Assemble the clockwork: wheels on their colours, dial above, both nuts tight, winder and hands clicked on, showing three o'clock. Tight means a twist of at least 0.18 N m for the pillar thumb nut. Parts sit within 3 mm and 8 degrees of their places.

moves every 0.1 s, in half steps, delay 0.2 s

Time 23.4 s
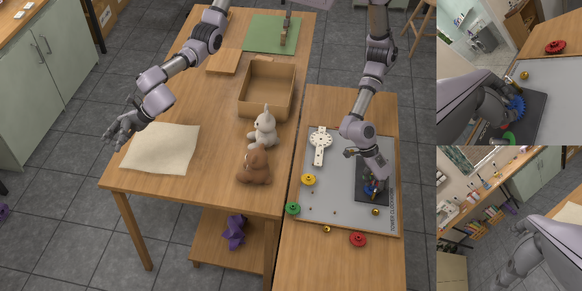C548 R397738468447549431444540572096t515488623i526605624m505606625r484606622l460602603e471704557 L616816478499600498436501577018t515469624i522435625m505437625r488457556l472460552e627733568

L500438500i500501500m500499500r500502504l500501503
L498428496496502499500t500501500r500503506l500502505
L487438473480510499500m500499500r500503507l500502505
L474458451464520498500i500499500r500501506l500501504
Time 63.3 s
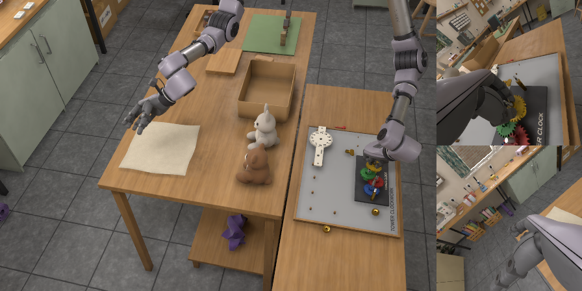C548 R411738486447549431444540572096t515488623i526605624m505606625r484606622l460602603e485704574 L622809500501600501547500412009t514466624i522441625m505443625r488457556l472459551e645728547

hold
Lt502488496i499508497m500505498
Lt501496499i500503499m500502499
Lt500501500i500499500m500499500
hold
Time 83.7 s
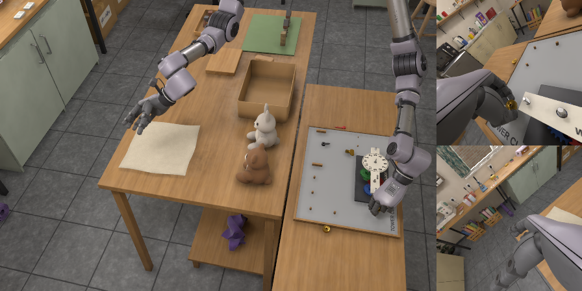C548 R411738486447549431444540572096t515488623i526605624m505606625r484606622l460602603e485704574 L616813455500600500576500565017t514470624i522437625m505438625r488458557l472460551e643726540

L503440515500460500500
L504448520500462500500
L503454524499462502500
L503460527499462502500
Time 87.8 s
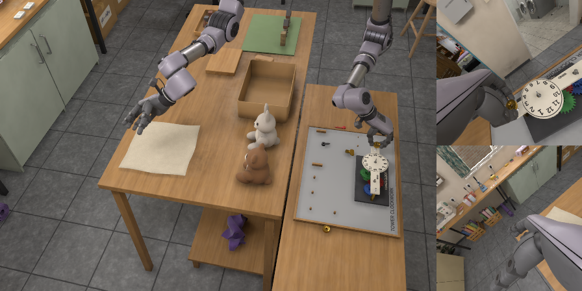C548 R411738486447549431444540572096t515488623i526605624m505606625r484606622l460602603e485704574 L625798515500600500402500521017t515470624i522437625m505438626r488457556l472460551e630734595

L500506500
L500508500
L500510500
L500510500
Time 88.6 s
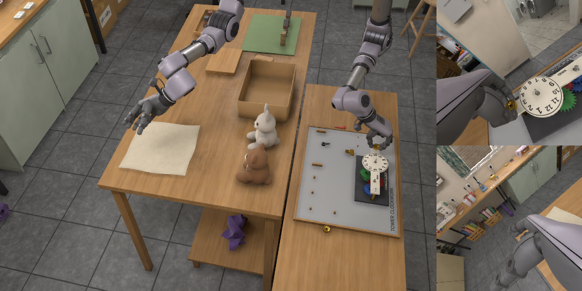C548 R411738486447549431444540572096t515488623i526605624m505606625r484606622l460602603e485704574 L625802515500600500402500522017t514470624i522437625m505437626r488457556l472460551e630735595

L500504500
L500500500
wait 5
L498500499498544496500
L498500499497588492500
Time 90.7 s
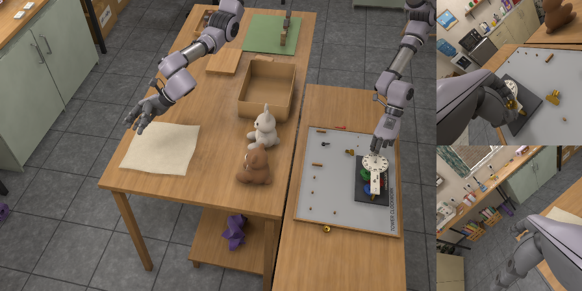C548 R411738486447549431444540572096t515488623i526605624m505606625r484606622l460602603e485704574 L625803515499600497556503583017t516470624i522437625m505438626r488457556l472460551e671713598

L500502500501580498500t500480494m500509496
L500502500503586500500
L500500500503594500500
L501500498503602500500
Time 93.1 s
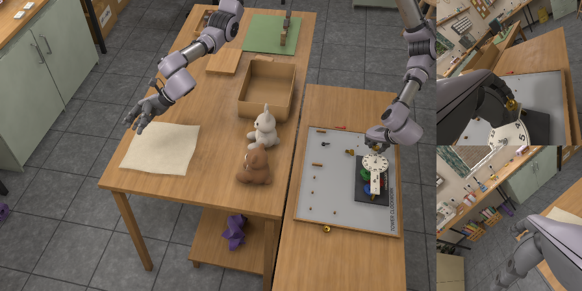C548 R411738486447549431444540572096t515488623i526605624m505606625r484606622l460602603e485704574 L625803515499600502556502417023t515472625i522433625m505435626r488457556l472460551e663722558

L500498503499392502500r500501506l500501505
L500498503499394502500r500501505l500501504
L500502503497398503500r500501504l500501504
L499502502497406503500
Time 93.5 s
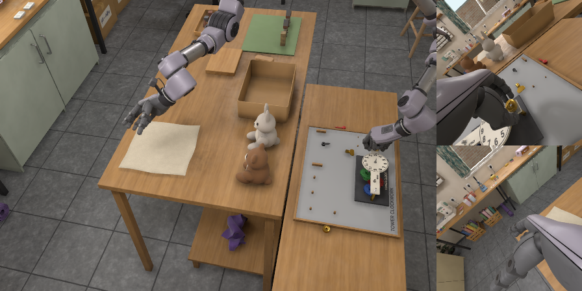C548 R411738486447549431444540572096t515488623i526605624m505606625r484606622l460602603e485704574 L626803515499600501598502483031t514476625i523430625m505431626r489459562l473461555e680708565

L497500503496414502500r500500501
L496498502497422500500
L496498502497422500500
L497500500497424500500
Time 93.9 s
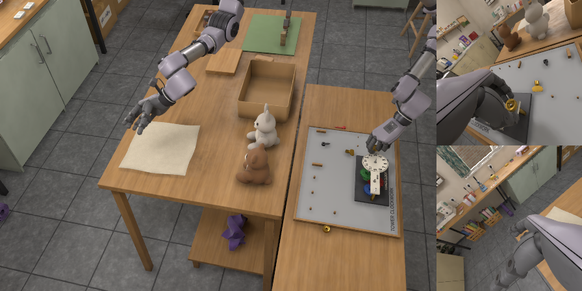C548 R411738486447549431444540572096t515488623i526605624m505606625r484606622l460602603e485704574 L626803515498600499587502549030t514476625i523430625m505431626r489460565l473462559e681707582

L499502502497426500500
L497500500498422499500
L497500500498418499500
L497500500497412497500
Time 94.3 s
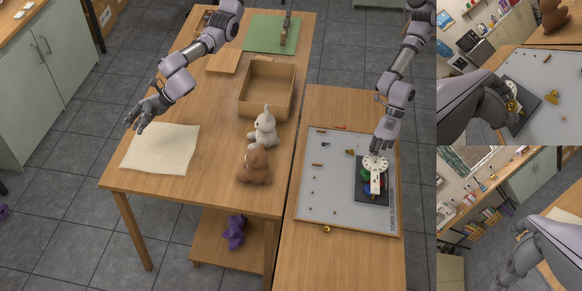C548 R411738486447549431444540572096t515488623i526605624m505606625r484606622l460602603e485704574 L625803515498600498540503592030t514476625i523430625m505431626r489460566l473462559e666716602

L498500499497402497500
L497500497498396499500
L497500497498392499500
L500500497500390497500
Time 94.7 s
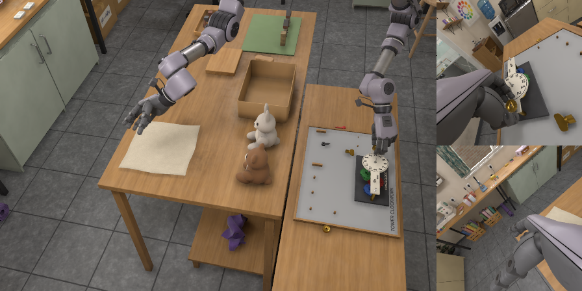C548 R411738486447549431444540572096t515488623i526605624m505606625r484606622l460602603e485704574 L625803515500600497482503598030t514476625i523430625m505431626r489460566l473462559e653722608

L500500497500390497500
L500498497501392498500
L498498499501390498500
L498500499501392498500
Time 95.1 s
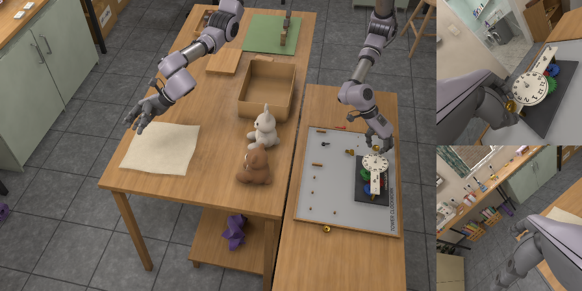C548 R411738486447549431444540572096t515488623i526605624m505606625r484606622l460602603e485704574 L625803515503600497412504547030t514476625i523430625m505431626r489460566l473462559e631733598

L500500500501392498500
L501498498504414498500
L501496498504458498500
hold
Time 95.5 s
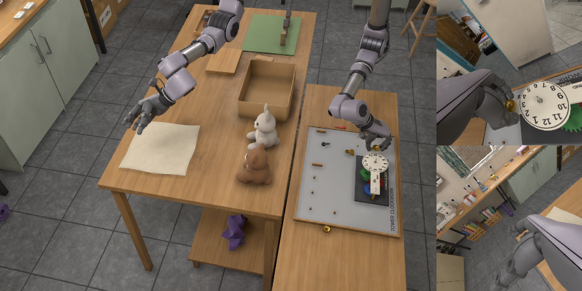C548 R411738486447549431444540572096t515488623i526605624m505606625r484606622l460602603e485704574 L625803515503600499402503479030t515476625i523430625m505431626r489460566l473462559e626737584

hold
L498500499500500500500
hold
hold
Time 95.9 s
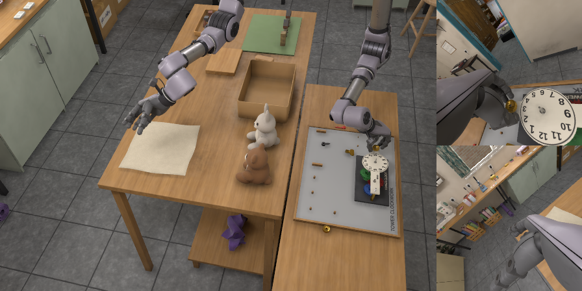C548 R411738486447549431444540572096t515488623i526605624m505606625r484606622l460602603e485704574 L625803515504600501408504462030t515476625i523430625m505431626r489460566l473462559e625738579

Lt500495500i500504500m500504500
Lt500494500i500505500m500506500
Lt500494500i500505500m500506500
Lt501499499i500501499m500501499
Lt501494498i500502499m500503498r500500499l500500499
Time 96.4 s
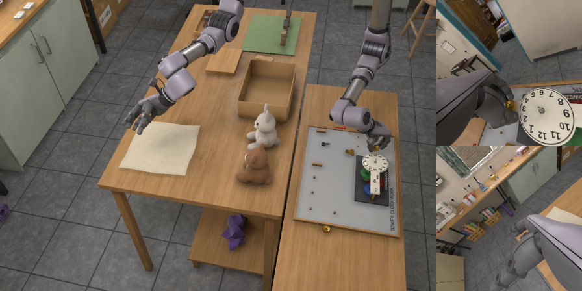C548 R411738486447549431444540572096t515488623i526605624m505606625r484606622l460602603e485704574 L625803514504600501408504461022t515471625i522434625m505434626r489460566l473462559e625738579

Lt501488496i500505498m500506497r500500497l500500497
Lt501485496i499506499m500507497
Lt501489497i500505499m500506498r500500497l500500498
L502500501500524500500t501490497r500500497l500500498
L500500503502568501500l500500498
L502500504502600501500r500500497l500500498
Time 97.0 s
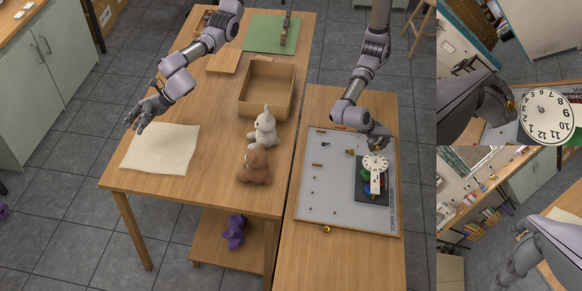C548 R411738486447549431444540572096t515488623i526605624m505606625r484606622l460602603e485704574 L625803514504600501408504462019t515469624i522435625m505435625r489460563l473462556e625738579

L502500504500612500500l500499498
L502500504497612500500t500487497i500505499m500506498r500499497l500499498
L503500503497612500500t500485496i500506499l500499498
L503500503500612500500i500506498m500507497r500499498l500499498
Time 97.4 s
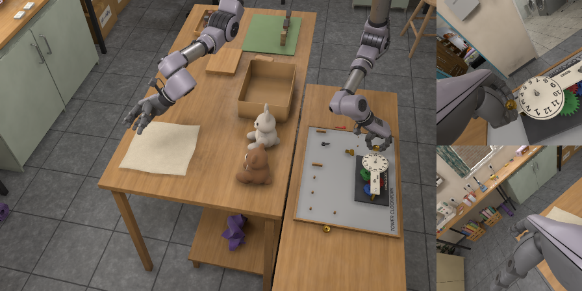C548 R411738486447549431444540572096t515488623i526605624m505606625r484606622l460602603e485704574 L625803515503600500403503524019t516470624i522436625m505436625r489460559l473462554e628735594

L503500503500612500500t500485495r500499499
L503500503499614502500r500499499l500499499
L504500501499614502500
L503500500500604503500
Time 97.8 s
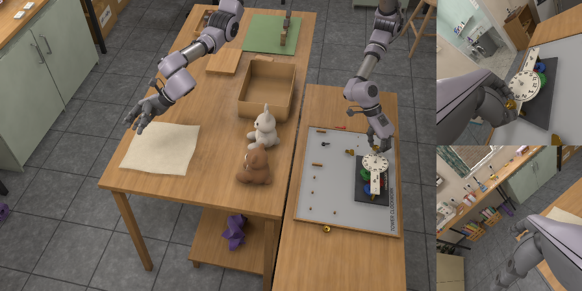C548 R411738486447549431444540572096t515488623i526605624m505606625r484606622l460602603e485704574 L625803515503600498452503587018t515469624i522436625m505436625r488458556l472460551e644726607

L503498500500590503500
L503498500500580503500
L504500498500576503500
L503500497500574500500
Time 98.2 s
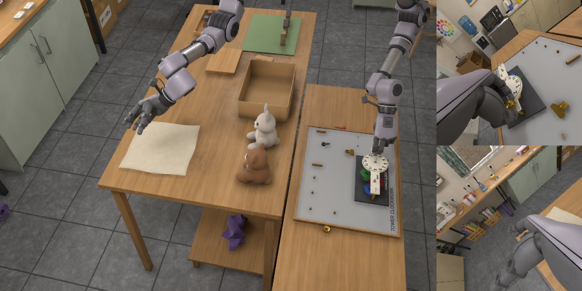C548 R411738486447549431444540572096t515488623i526605624m505606625r484606622l460602603e485704574 L625803516500600497533503594018t515469624i522436625m505436625r488458556l472460551e667715602

L503500497500576500500
L501500498502578501500
L501500498502580501500
L501500498503580500500
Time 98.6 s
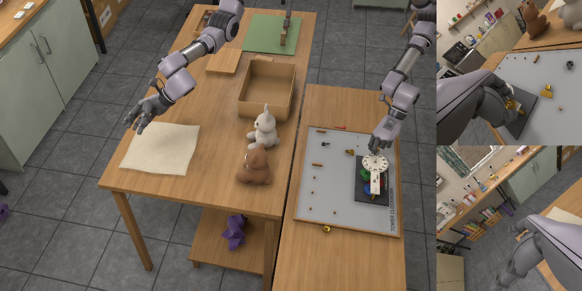C548 R411738486447549431444540572096t515488623i526605624m505606625r484606622l460602603e485704574 L625804516498600497573503569018t515469624i522436625m505436625r488458556l472460551e676710591

L500500497503592500500
L500498497503606503500t499486496r500499500
L500498497503610503500
L500500497503612500500
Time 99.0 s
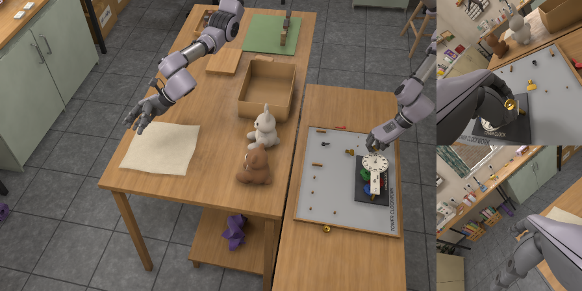C548 R411738486447549431444540572096t515488623i526605624m505606625r484606622l460602603e485704574 L626804515498600499599502513018t515469624i522436625m505436625r488458556l472460551e683705571

L497500497503612500500
L497500497503612500500
L497500497503612500500
L497500500501610498500
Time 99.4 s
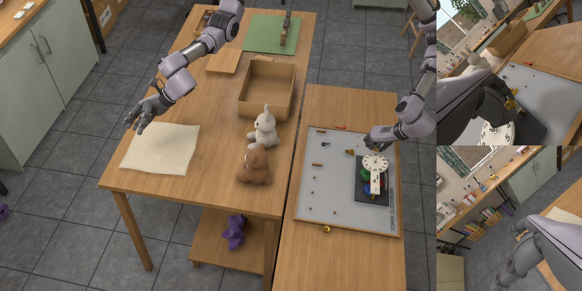C548 R411738486447549431444540572096t515488623i526605624m505606625r484606622l460602603e485704574 L626804515497600501577503437018t514469624i522436624m505436625r488457556l472460551e671716560

L497498500503574497500
L497498500503532497500
hold
hold
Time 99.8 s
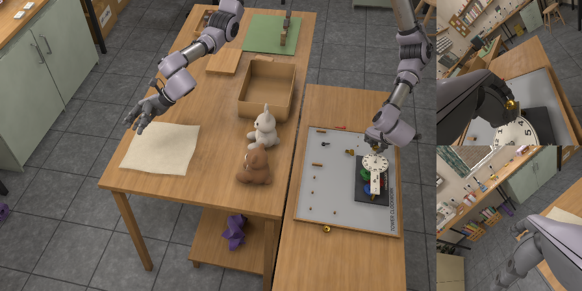C548 R411738486447549431444540572096t515488623i526605624m505606625r484606622l460602603e485704574 L626803515499600503515503401018t514469624i522436624m505436625r488457556l472460551e651729558

L499500502501496498500t500488496m500506498
L499500502500492500500t500495499i500502500m500502500
L499500502500482500500t500501500i500499500m500499500
L499500502500468500500
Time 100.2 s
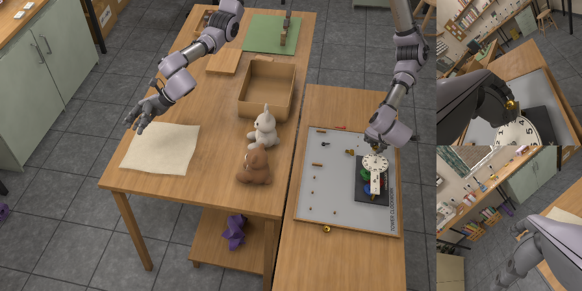C548 R411738486447549431444540572096t515488623i526605624m505606625r484606622l460602603e485704574 L626803515500600503515503401018t514469624i522436624m505436625r488457556l472460551e651729558

L499500502500438500500i500499500
L502500501500408500500t500500499i500499500m500499500
L503500503500396503500t500501500i500498500m500497500
L502500504500392503500t501502500i500497500
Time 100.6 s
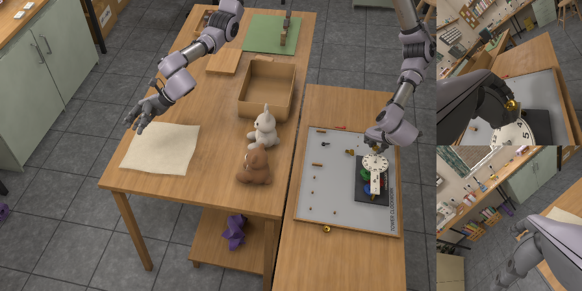C548 R411738486447549431444540572096t515488623i526605624m505606625r484606622l460602603e485704574 L625803515499600503548503413022t514472624i522434625m505435625r488457556l472460551e663722559

L500498503499392502500i500498500
L502498501499392502500i500501500
L502500501499392502500t500502500i500501500m500499500r500502504l500501503
L500502503499396502500i500500501r500501505l501502505
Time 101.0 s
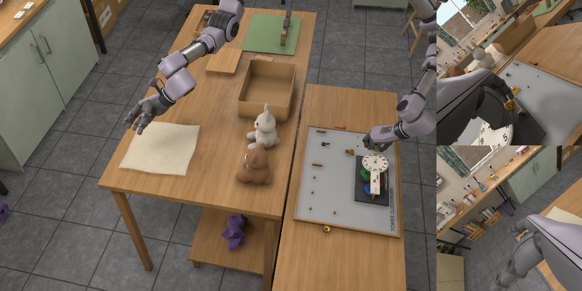C548 R411738486447549431444540572096t515488623i526605624m505606625r484606622l460602603e485704574 L626803515498600501596502473027t514474624i522432625m505432625r488457556l472460551e680708565

L497500503499406502500i500498500r500501505l501502506
L497500500497416500500i500499500r500501505
L498500499497420500500t501501500i500499500r500501504l500501503
L497500500497422500500r500501504l500500502
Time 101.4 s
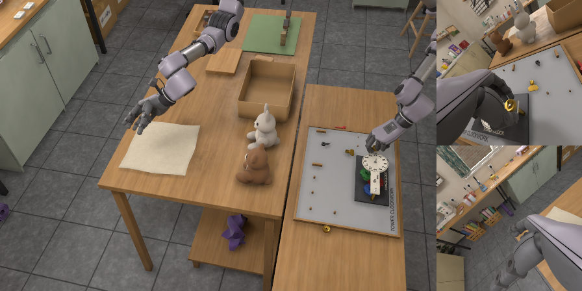C548 R411738486447549431444540572096t515488623i526605624m505606625r484606622l460602603e485704574 L626804515497600500590503544029t514475624i522431625m505431625r488458561l473462557e681707582

L499500502497424500500
L496500502497426497500l500500501
L496500502497424497500
L497500500498420499500
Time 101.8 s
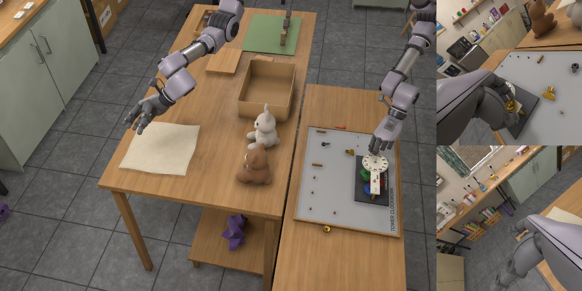C548 R411738486447549431444540572096t515488623i526605624m505606625r484606622l460602603e485704574 L626803515497600498557503582030t515476624i522431625m505431625r489460566l473462559e672712596

L498502499498412499500
L498500496498402499500
L497500497498394499500
L498500499500392497500
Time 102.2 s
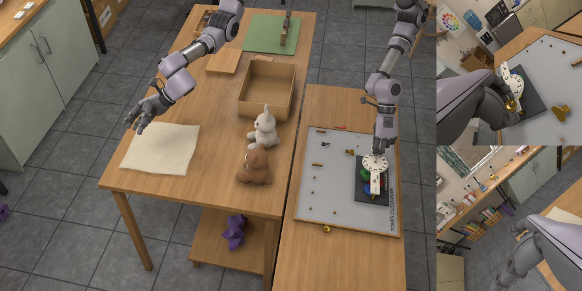C548 R411738486447549431444540572096t515488623i526605624m505606625r484606622l460602603e485704574 L625803515500600497492503600030t515476624i522431625m505431625r489460566l473463559e653722607

L500500497500390497500
L500500497500390497500
L500500497501390498500
L498500499501392498500
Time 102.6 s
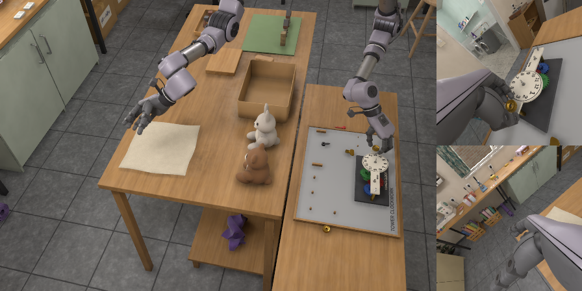C548 R411738486447549431444540572096t515488623i526605624m505606625r484606622l460602603e485704574 L625804515501600497430503571030t515476624i522431625m505431625r489460566l473463560e638729605

L498498499504394498500
L501498498504394498500
L503498497504414498500
L501498498504458498500
